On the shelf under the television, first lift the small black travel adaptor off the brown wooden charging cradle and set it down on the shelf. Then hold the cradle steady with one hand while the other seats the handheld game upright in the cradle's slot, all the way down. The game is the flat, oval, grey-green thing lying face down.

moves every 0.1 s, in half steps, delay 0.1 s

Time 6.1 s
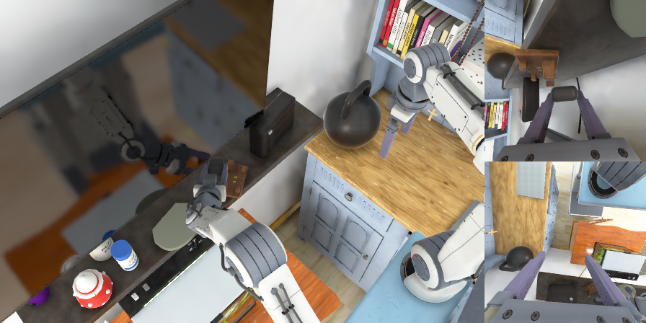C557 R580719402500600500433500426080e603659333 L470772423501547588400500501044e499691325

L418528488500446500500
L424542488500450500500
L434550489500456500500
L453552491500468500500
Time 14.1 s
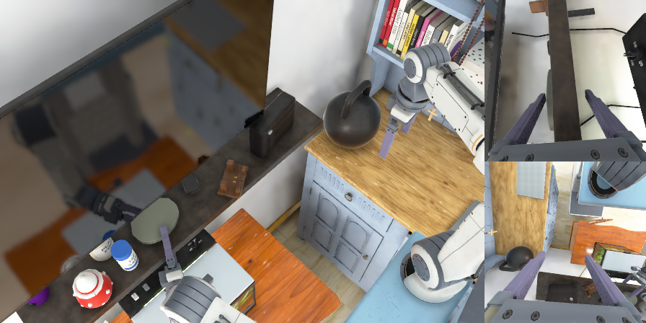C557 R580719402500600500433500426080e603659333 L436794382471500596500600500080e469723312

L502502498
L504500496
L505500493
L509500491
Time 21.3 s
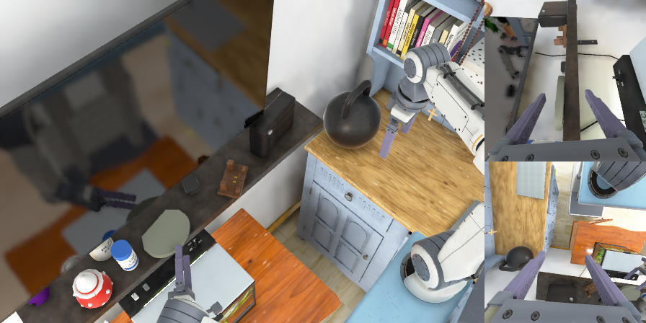C557 R580719402500600500433500426080e603659333 L449790367493493600510599508080e464722301

L505476485499562508500
L503478490494560517500
L499484494492552519500
L500490496490540519500
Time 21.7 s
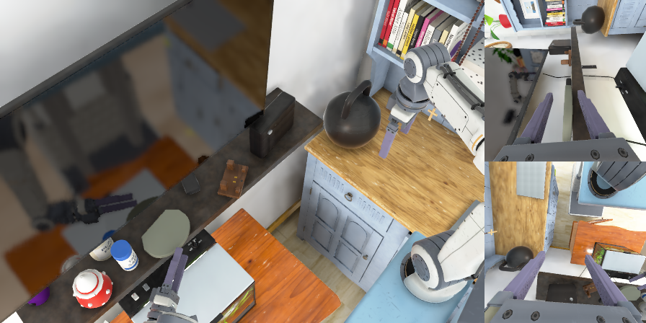C557 R580719402500600500433500426080e603659333 L450786365529494596507600504050e461723295

L500494498493524513500
L500496500497512506500
hold
L500500500
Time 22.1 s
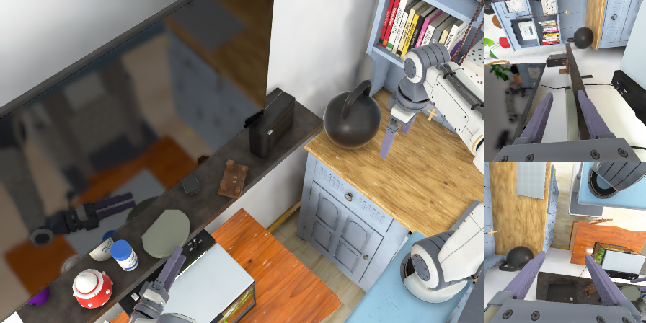C557 R580719402500600500433500426080e603659333 L450785364542500591500600500050e461724295

hold
hold
L499500508
L500498516
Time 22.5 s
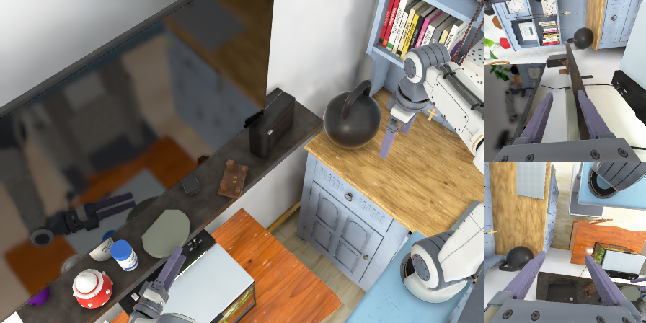C557 R580719402500600500433500426080e603659333 L449785364543500590500600500050e461724295

L498498524
L497498528
L495498529
L496498524
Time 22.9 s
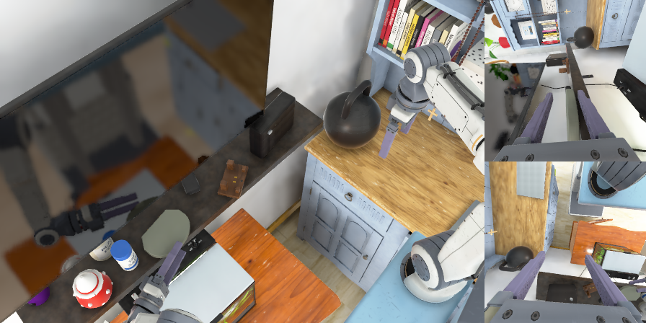C557 R580719402500600500433500426080e603659333 L449785368543500590500600500050e462724297

hold
L499500508
hold
hold
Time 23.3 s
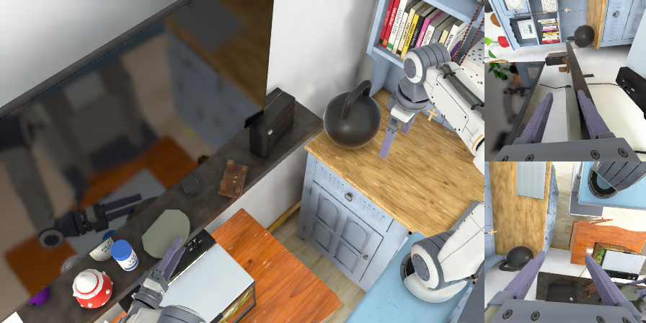C557 R580719402500600500433500426080e603659333 L449785371543500590500600500050e462725299

hold
L500500500500500500460
L500500498500500500460
L500500500500500500468
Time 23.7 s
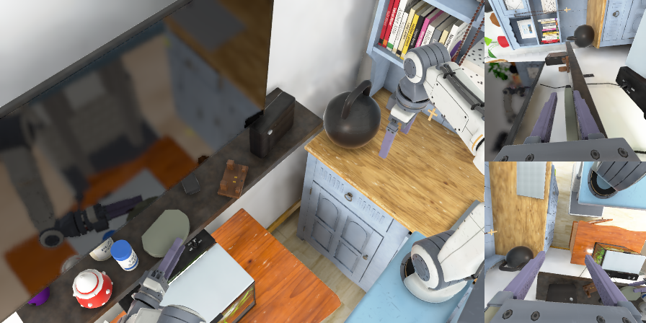C557 R580719402500600500433500426080e603659333 L449785371543500590500600500019e462725299

hold
hold
hold
L500496498
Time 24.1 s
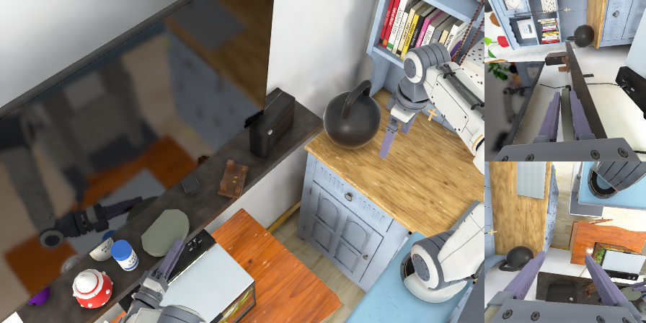C557 R580719402500600500433500426080e603659333 L449785371543500590500600500018e462725299

L502490498
L504482496
R498500500 L507472493500498496500
R490508501502496498500 L511462491497496490500
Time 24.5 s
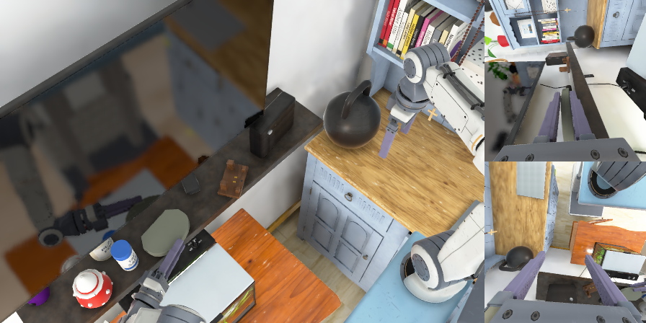C557 R580719402500600500433500426080e603659333 L449783371542500591501600499018e462724299

R478520502504490498500 L515456490492494481500
R458540504506482495500 L517452492487494471500
R439556508509474493460 L522452498482492462500
R417574513513468493460 L524454504479490456500
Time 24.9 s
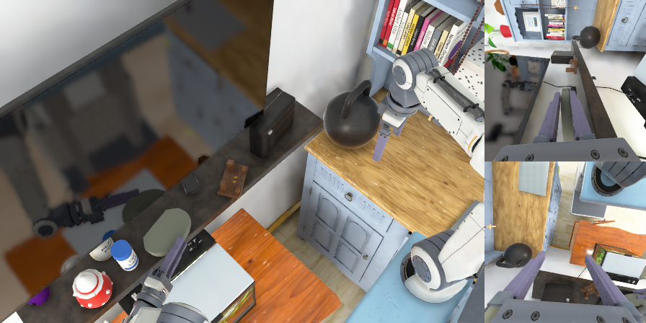C557 R575723403502600502438503422075e604659334 L452776369539501592514599493018e464716298

R401586516517462494460 L529456511477490452500
R391594517520460496460 L534456517477490450500
R387596518522460500500 L538458522475492448500
R385596518524462504500 L543458528475492448500
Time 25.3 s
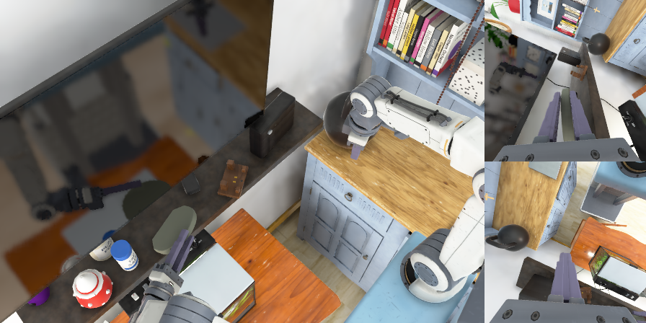C557 R558738406505599513457514411000e601658340 L457769371534504594542589481018e469705298

R383594520527464509500 L546460534477494448500
R380594522528466515500 L548462537477494448500
R378592523527466523500 L548464541477494448500
R376590525523468532500 L547468543477492448500
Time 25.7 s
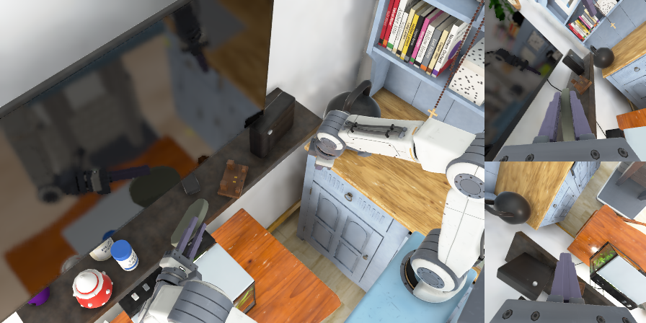C557 R538754409496596528475526407000e592659348 L464763377532508594568567471018e476695301

R382584524520472538500 L544472542477492450500
R408562522514480535500 L533480531484494461500
R437536514509486527500 L520488518489496475500
R461516512506492521500 L511494509494498484500
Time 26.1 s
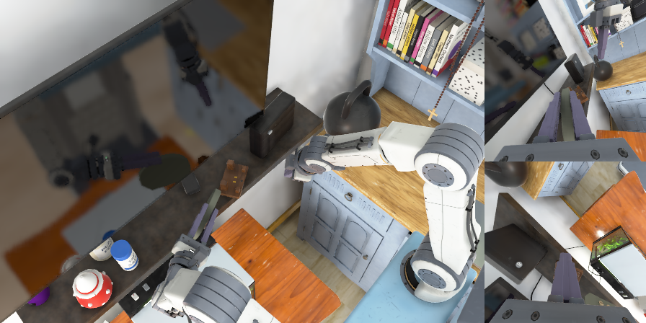C557 R520767413473589536484532407000e581662355 L471758384531512594584542467018e484688304

R469512509504494518500 L507496507495498488500
R471512509502494516500 L507496509495498488500
R471512509502494516500 L507494509495496488500
R471512507501494514500 L507494507497496488500
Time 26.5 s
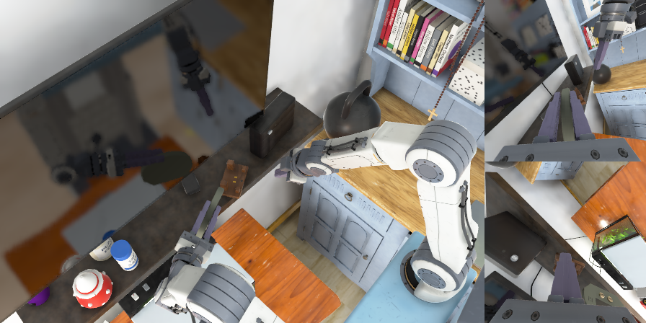C557 R514770414463585536484533407000e579663358 L473758385530513594588534467018e485687305

R471510511503496514500 L509496507497498488500
R471510513503496514500 L509496507497498488500
R465520514500494522500 L509496511492496483500
R457538510492490535500 L514496517487492471500
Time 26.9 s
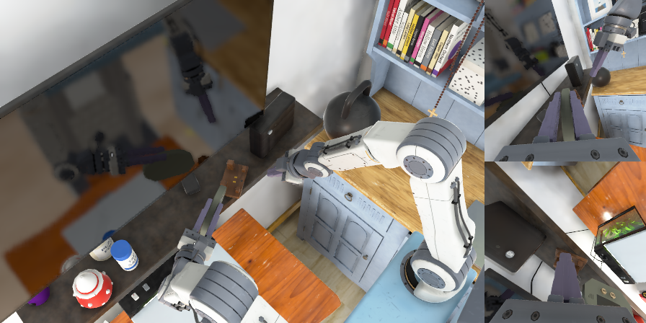C557 R509772416455581537484533407000e576665361 L474758387530513595591527468018e487686305

R446548507483486548500 L516496518484490463500
R440548506476486557500 L514498517486490465500
R445534510476488559500 L507498511489492475500
R451524511476490559500 L505500506494494484500
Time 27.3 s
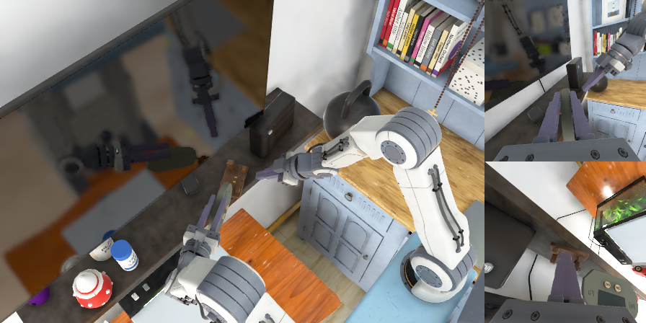C557 R500779418432569526483520403000e570671372 L476757389527516595596506471018e489684307

R463516512479490552500 L500498502497498492500
R473510509482492542500
R482504504487494527500 L500498500500500498500
hold
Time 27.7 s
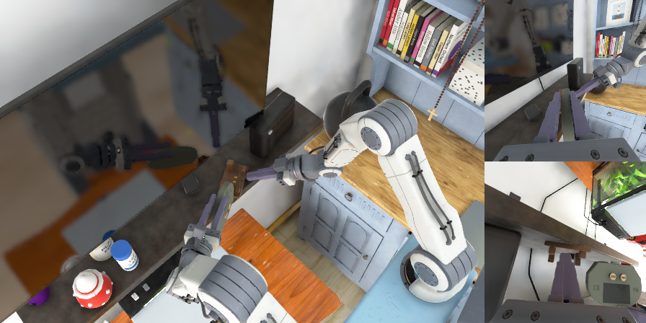C557 R493782420414549514485503401000e565683387 L476757390527517595596501473018e490684307

hold
R500500500500500502500
hold
hold
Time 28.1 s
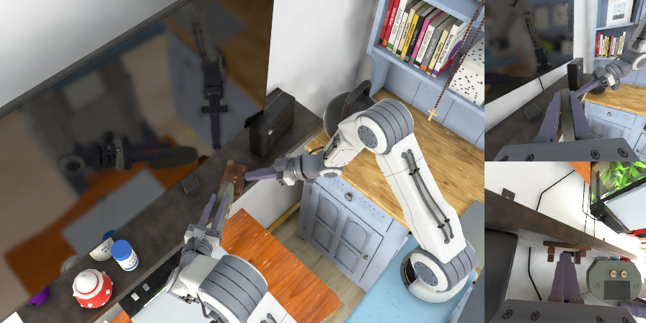C557 R492782420412545513486500401000e565685390 L476757390527517595596500473018e490684307

hold
hold
R496500500
R490504503
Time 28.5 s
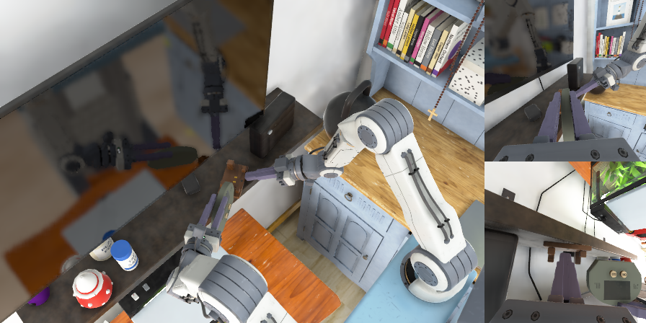C557 R492783420412545513486500401000e565685390 L476757390527517595596500473018e490684307

R484506504
R482508504
R488508503
R494508501
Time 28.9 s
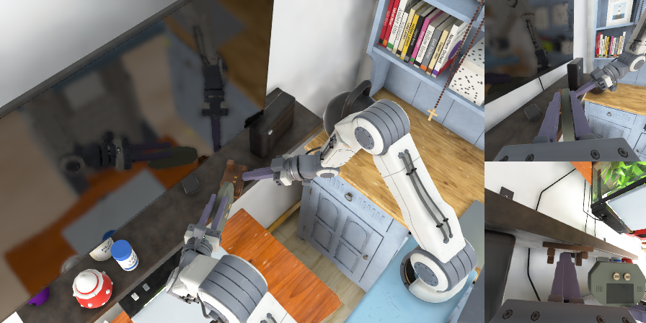C557 R490784421412545513486500401000e563687390 L476757390527517595596500473018e490684307

R498508500
R500506500
R500506500
R500506500
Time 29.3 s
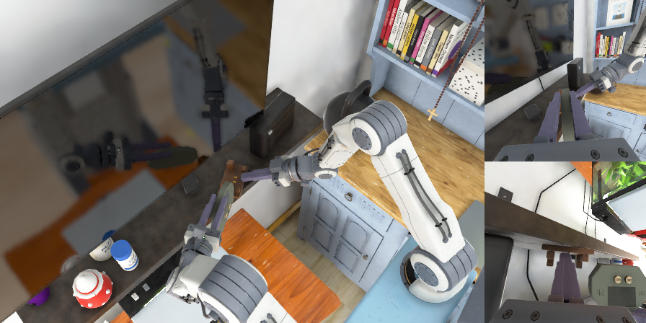C557 R489785421412545513486500401000e562688391 L476757390527517595596500473018e490684307

hold
hold
R502504500 L500498500500500502500
R502506500 L500496502500500504500
